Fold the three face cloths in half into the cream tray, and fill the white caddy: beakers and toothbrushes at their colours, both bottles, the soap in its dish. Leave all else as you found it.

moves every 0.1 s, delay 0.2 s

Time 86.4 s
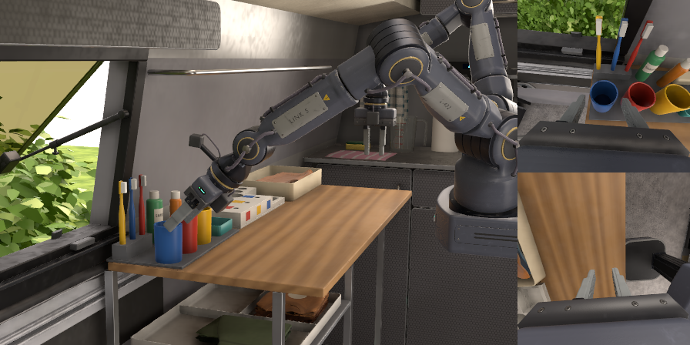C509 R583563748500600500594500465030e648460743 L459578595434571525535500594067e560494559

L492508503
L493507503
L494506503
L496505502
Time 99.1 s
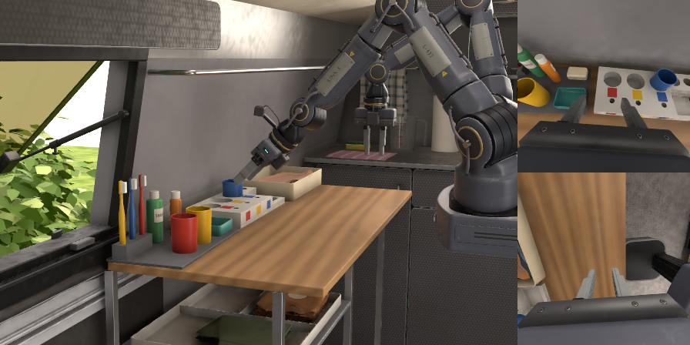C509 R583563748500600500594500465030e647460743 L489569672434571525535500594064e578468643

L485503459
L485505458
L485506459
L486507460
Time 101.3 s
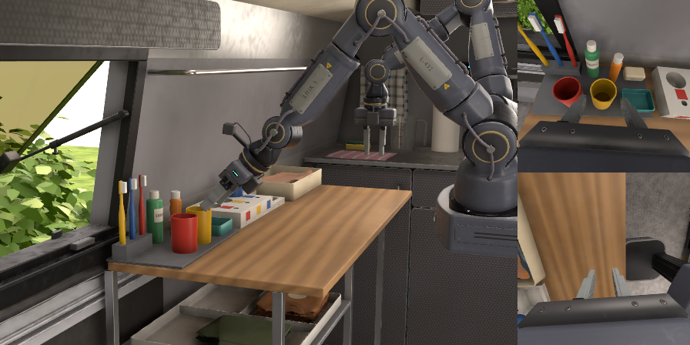C509 R583563748500600500594500465030e647460743 L474575631434571525535500594064e559472600

L491510503500501501500
L491510503
L492509503500500500500
L493508503
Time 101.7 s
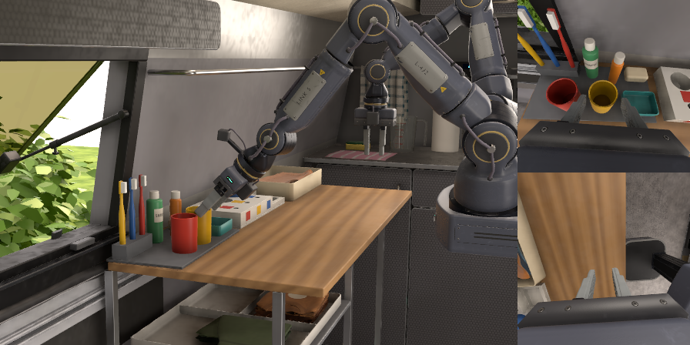C509 R583563748500600500594500465030e647460743 L470579632434570525536500593064e555476601

L493508503
L494506502
L496505502
L497502501
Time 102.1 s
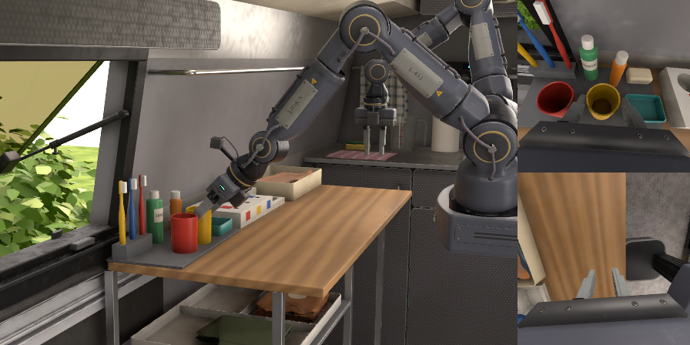C509 R583563748500600500594500465030e647460743 L467583634434571525536500593064e552480603

hold
hold
hold
hold
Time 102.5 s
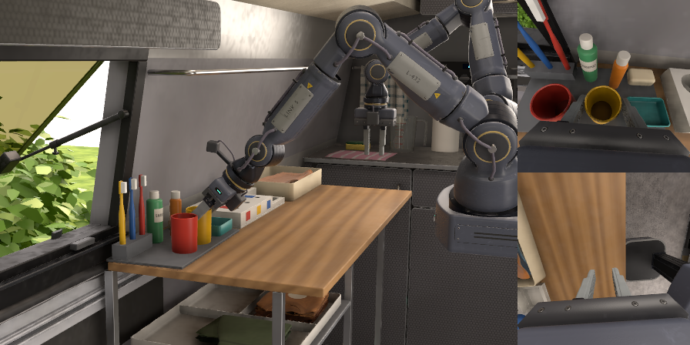C509 R583563748500600500594500465030e648460743 L465585634434571525536500593064e550482603

hold
L501498499
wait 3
L501499500500500500496
hold
hold
L501499499500500500496
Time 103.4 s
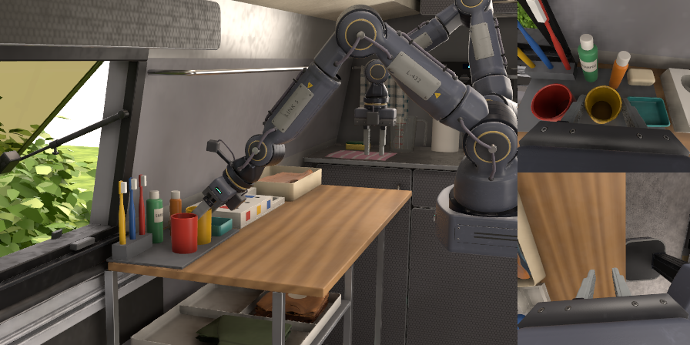C509 R583563748500600500594500465030e647460743 L465585634434571525536500593064e550482603

hold
L501500500500500500496
hold
hold
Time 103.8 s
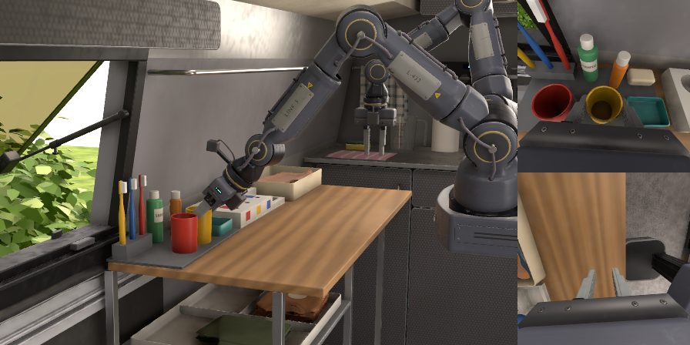C509 R583563748500600500594500465030e647460743 L465585634434571525536500593056e550482603

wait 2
L501495500
L502491500
L502487500
L503485501
L505483506
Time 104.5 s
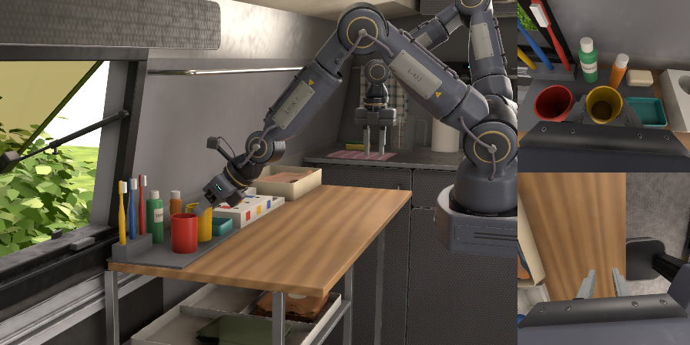C509 R583563748500600500594500465030e647460743 L465582634434571525536500593056e551481603

L506482512
L508483517
L510486521
L510490525
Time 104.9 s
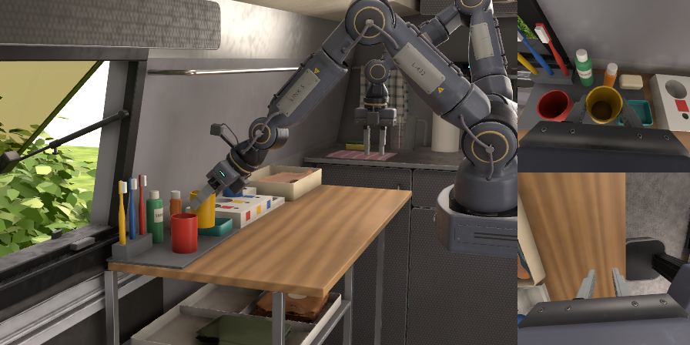C509 R583563748500600500594500465030e648460743 L467575638434571525536500593056e555476604

L510495528
L509498531
L508498534
L508497537
